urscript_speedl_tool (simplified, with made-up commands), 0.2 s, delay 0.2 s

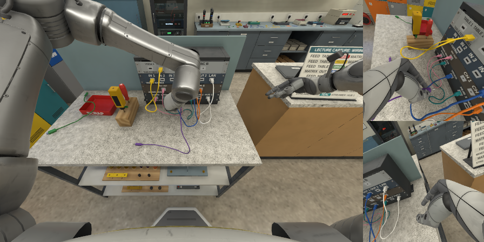R 389 318 440, -77 64 10, 37 32 87, 14, tips 15 29 134, 16 72 136, 7 47 80, -11 43 71. L -6 371 448, 40 70 59, 89 -45 -6, 1, tips 16 -36 135, 18 -58 135, 7 -49 67, -11 -46 60. Base. Head 0 48. Camera 1411, 0 74 67, 100 0 0

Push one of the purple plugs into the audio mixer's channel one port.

right: speedl(in_tool([-0.011, 0.125, 0.156, 0.78, -0.05, 0.09]), a=5)
right: rq_move(219)
right: set_thumb([0.000, 0.000, 0.000])
right: set_index([0.000, 0.000, 0.000])
right: set_middle([0.000, 0.000, 0.000])
right: set_ring([0.000, 0.000, 0.000])
left: speedl(in_tool([0.145, -0.026, 0.186, 0.01, 0.04, 0.00]), a=5)
left: rq_move(255)
left: set_thumb([0.000, 0.000, 0.000])
left: set_index([0.000, 0.000, 0.000])
left: set_middle([0.000, 0.000, 0.000])
left: set_ring([0.000, 0.000, 0.000])
set_base([0.000, 0.000, 0.00])
set_head([0.00, 0.00])
